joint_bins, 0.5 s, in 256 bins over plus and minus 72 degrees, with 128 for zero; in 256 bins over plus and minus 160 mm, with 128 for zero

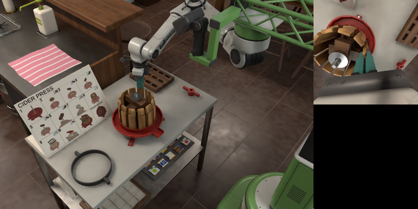R joints 23 100 -106 120 91 -71 -115, 756 205 214, 0 0 -100, 49 -87 0, 8. Torso joints 432. Base. Camera -80 1005 1172, 49 -54 -69, -74 -67 0

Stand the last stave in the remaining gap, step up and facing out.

127 123 124 126 122 130 129 0 128 128 128 128
